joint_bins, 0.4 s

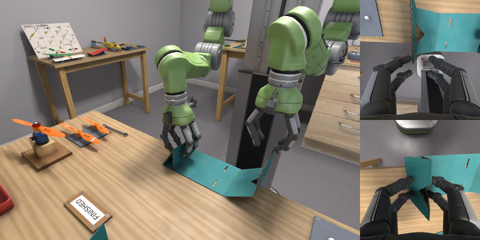R joints -10 -7 47 64 144 126 59, 495 -87 37, 1 14 -99, 2 99 14, 22, tips 19 -20 145, 18 18 144, -18 19 144, -18 -21 145. L joints -11 -29 75 67 117 149 -142, 434 139 122, 1 3 -100, -2 -100 -4, 34, tips 18 25 146, 18 -25 146, -18 -25 147, -18 25 147. Torso joints 789. Base. Camera 920 199 418, -72 -50 -48, -57 82 1

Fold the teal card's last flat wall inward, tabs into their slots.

128 128 128 128 128 128 128 15 128 128 128 128 128 128 128 128 128 128 128 128 201 150 117 107 186 128 76 69 128 128 128 128 128 128 128 128 128 128 128 128 128 128 128 128
